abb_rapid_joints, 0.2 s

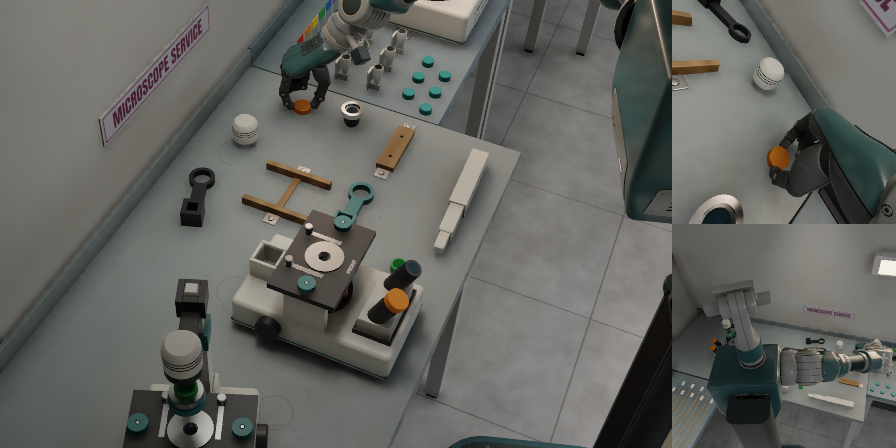R joints 42 61 -79 48 140 -24 -65, 519 -509 16, 0 1 -100, 98 20 0, 14, tips 15 26 124, 16 68 125, 7 43 66, -10 40 59, -21 39 53. Torso joints 828. Base. Camera 385 862 1186, 3 -68 -73, -99 -9 5
MoveAbsJ [41.5,60.6,-78.8,48.0,139.8,-24.4,-65.4], vmax, fine, tool0;
g_MoveTo 14.5;
Set_thumb [14.6,26.1,123.7];
Set_index [15.6,67.7,124.9];
Set_middle [6.6,43.3,66.2];
Set_ring [-9.5,39.8,58.5];
Set_little [-20.9,39.2,53.1];
Set_torso [827.5];
Set_base [0.0,0.0,0.0];

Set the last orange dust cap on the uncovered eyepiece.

g_MoveTo 0.6;
Set_thumb [16.1,41.7,119.6];
Set_index [17.4,52.8,120.9];
Set_middle [6.6,43.3,64.0];
Set_ring [-9.6,39.9,57.9];
Set_little [-20.9,40.2,51.6];
Set_base [0.2,0.1,0.0];
